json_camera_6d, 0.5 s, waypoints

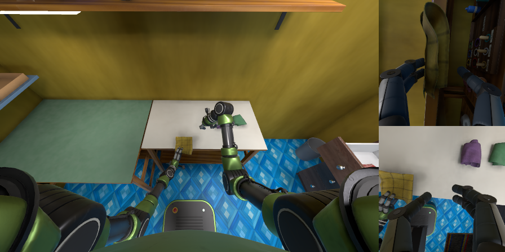R 131 6 856, 10 32 94, 96 -29 0, 40, tips 0 -29 146, 12 28 146, -12 28 146. L -68 199 1006, 36 -77 53, 0 57 82, 60, tips 0 39 146, 12 -38 146, -12 -38 147. Base. Head 0 54. Camera 907, 0 -58 -81
{"right": {"position": [0.131, 0.006, 0.856], "rotation": [-0.270, -0.903, 0.334, 0.958, -0.288, -0.004], "gripper": 0.040, "thumb": [0.000, -0.029, 0.146], "index": [0.012, 0.028, 0.146], "middle": [-0.012, 0.028, 0.146]}, "left": {"position": [-0.068, 0.199, 1.006], "rotation": [0.933, 0.294, -0.209, 0.004, 0.570, 0.821], "gripper": 0.060, "thumb": [0.000, 0.039, 0.146], "index": [0.012, -0.038, 0.146], "middle": [-0.012, -0.038, 0.147]}, "base": [0.000, 0.000, 0.000], "head": [-0.001, 0.948]}

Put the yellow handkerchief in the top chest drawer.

{"right": {"position": [0.131, 0.006, 0.856], "rotation": [-0.270, -0.903, 0.334, 0.958, -0.288, -0.004], "gripper": 0.040, "thumb": [0.000, -0.030, 0.145], "index": [0.012, 0.029, 0.146], "middle": [-0.012, 0.028, 0.146]}, "left": {"position": [-0.068, 0.193, 0.996], "rotation": [0.933, 0.294, -0.209, 0.004, 0.571, 0.821], "gripper": 0.042, "thumb": [0.000, 0.029, 0.146], "index": [0.012, -0.030, 0.147], "middle": [-0.012, -0.031, 0.147]}, "base": [0.000, 0.000, 0.000], "head": [-0.001, 0.949]}
